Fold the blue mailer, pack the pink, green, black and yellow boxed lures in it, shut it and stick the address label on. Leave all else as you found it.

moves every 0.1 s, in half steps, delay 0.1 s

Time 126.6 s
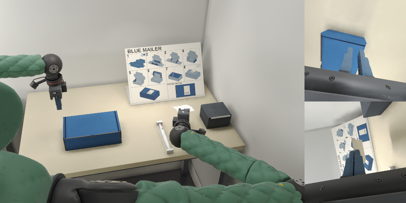C536 R535723534520516597504598483000e598683383 L399719532500600500478500598013e294640465

R376496484e456552561
R374498484e452556561
R378496485e448556562
R374494484e440560563
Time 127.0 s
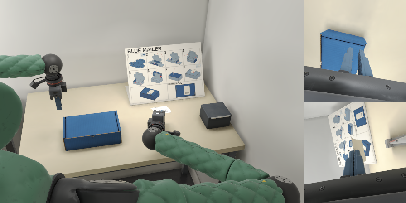C536 R508723531521516596504598482000e590693394 L399719532500600500478500598013e294640465

R375494482e435558566
R375496482e431556566
R374496484e425558566
R376496484e419556564
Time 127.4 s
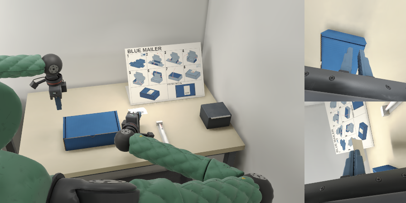C536 R481723527521516596504598482000e576705407 L399719532500600500478500598013e294640465

R376498484e413554564
R377500482e407552562
R381502482502502501500e407550557
R395506483e414544547
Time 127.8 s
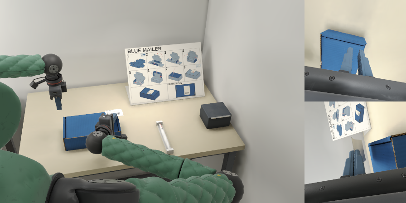C536 R455723524522516596503598483000e558716419 L399719532500600500478500598013e294639465

R411512482e425538536
R437512485
R457508489
R479504494
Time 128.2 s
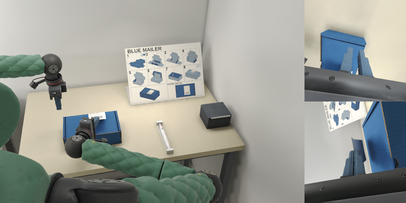C536 R440726522522516596503599483000e546722424 L399719532500600500478500598013e294639465

hold
hold
hold
hold
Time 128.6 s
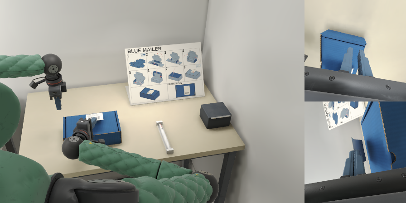C536 R439727522522516596503599483000e545723425 L399719532500600500478500598013e294640465

hold
hold
R503498497
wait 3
R501506498 L540508506
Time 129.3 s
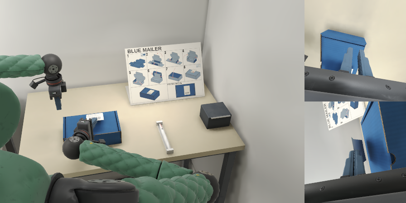C536 R440727521522516596503599483000e545723424 L399719532500600500478500598013e294640465

R500516496 L580520514e584520539
R502522494e497506497 L600526518500502500500
R504520495 L600526518
R502516494 L594524516502502501500
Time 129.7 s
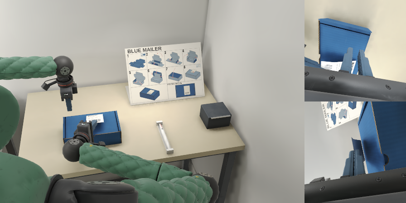C536 R440730521522516596503599483000e545724423 L415724535500600499479501598013e311642472

R500520489 L588530511
R499518491 L564532511
R498518493 L549542507
R498510495 L530546505
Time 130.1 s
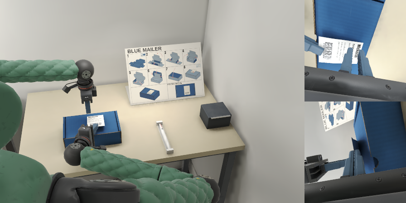C536 R440735520522516596503599483000e545726421 L432731539499600499480500598013e327649476

L520540503e537532503
L509534499e525526501
L503524497e519524501
L497512497e515520501
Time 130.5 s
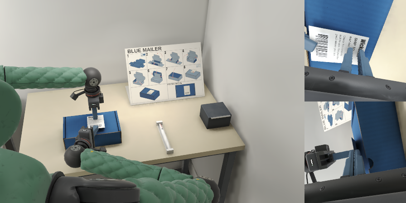C536 R440736520522516596503599483000e545726421 L436740539499600500480500598013e330653477

hold
hold
hold
R496496499501500498513
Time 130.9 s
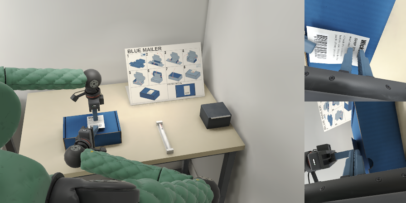C536 R440736520522516596503599483000e545726421 L436740539500600500480500598013e331653477

hold
L498506499
R499498497
hold
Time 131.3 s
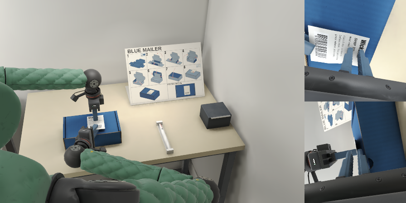C536 R440736520522516596504599483013e545726421 L436740539499600500480500598013e331653477

R500494489
R503488475
R507486458
R516484451e524496486
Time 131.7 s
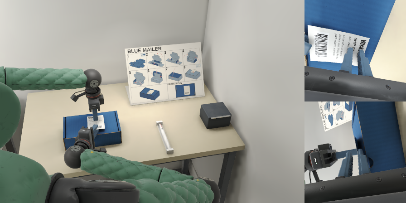C536 R441735516522516596504599483013e547726419 L436740539500600500480500598013e331653477

R538478448e545484476
R563470451e564474464 L498502499
R580466455e576464455 L499490497
R585464459500500500500e579456452 L500478489
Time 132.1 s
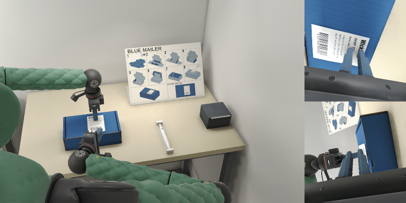C536 R452730506522516596504598483013e561721411 L436740539499600500480500598013e331653477

R577464464e569456457 L504478461
R563468468e559460462 L508490437
R543478475 L506506449
R530484483 L499516478
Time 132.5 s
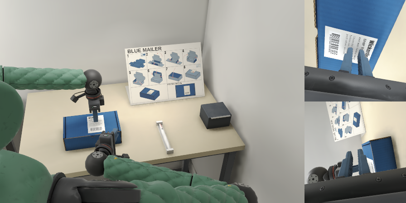C536 R467724499522516596504599483013e574712402 L438738531500600500480500598013e328651476

R514492492 L498518495
L498510499
L499490497
L502478490
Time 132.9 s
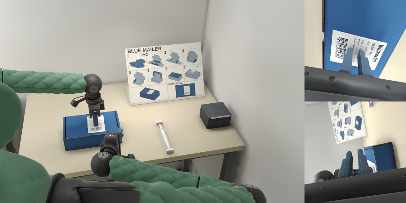C536 R470723497522516596504598483013e576711401 L438740530499600500480500598013e328652476

L507480464e502494501
L509492440e498500499
L505506451e503514499
L502518477e511522500
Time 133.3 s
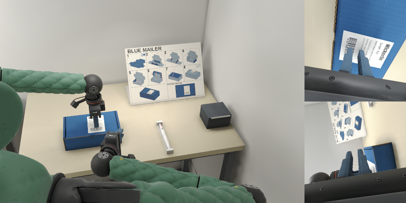C536 R470723497522516596504599483013e576711401 L440738522500600500480500598013e326651476

L500518496e513520500
L498512499e512512502
Le510510502
hold
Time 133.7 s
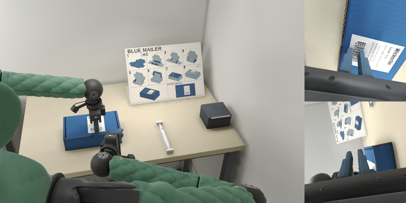C536 R470723497522516596504598483013e576712401 L440741520500600500480500598013e326652476

hold
hold
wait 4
R496498499
hold
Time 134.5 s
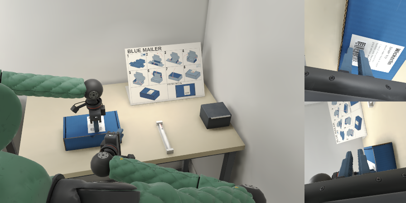C536 R470723497522516596504599483013e576711401 L440741520500600500480500598013e326652476

hold
hold
R515484493500500500537 L498468499500500500537
R535472485 L494432498
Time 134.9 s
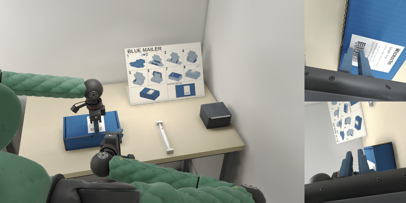C536 R472722497522516596504598483013e577710400 L440739520499600500480500598013e326651476

R543466482 L479408482e476458495
R542466479e537458475 L459408461e453454489
R539466480e535466479 L431420445e428460480
R540470483e536470477 L411442429e410476471
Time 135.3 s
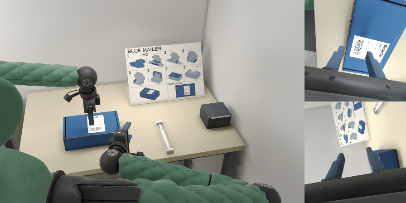C536 R481716493522516596503598483050e585702394 L432721514500600501480499598050e314641473

R543464488e536458473 L404440426e402472464
R539470487e531460473 L405446427498500499500e406474459
R523482489 L420454434e422482463
R508492495 L431460445e436482466
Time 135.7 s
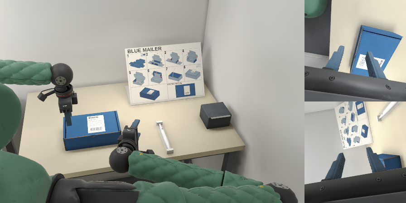C536 R489710491522516596504598483050e592694388 L413710499500600501480499598050e293634464

L449472458e456490475
L465480472
L482490485
L492496493
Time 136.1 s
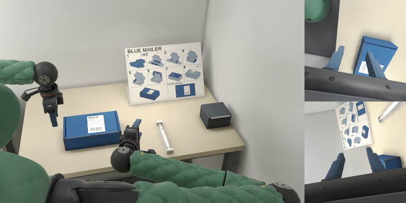C536 R489710491522516596504598483050e592694388 L405706493500600500480500598050e285632460

hold
hold
hold
hold
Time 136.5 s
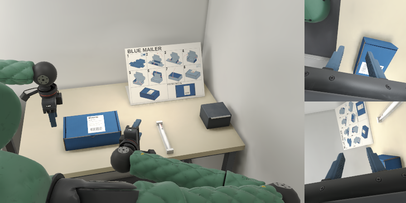C536 R489710491522516596504598483050e592694388 L405706492500600500480500598050e285632459

hold
hold
hold
hold
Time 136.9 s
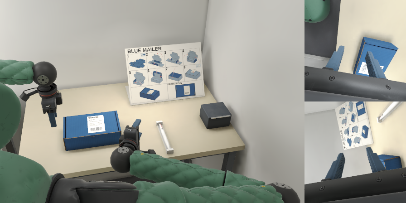C536 R489710491522516596504598483050e592694388 L405706492500600500480500598050e285632459

done
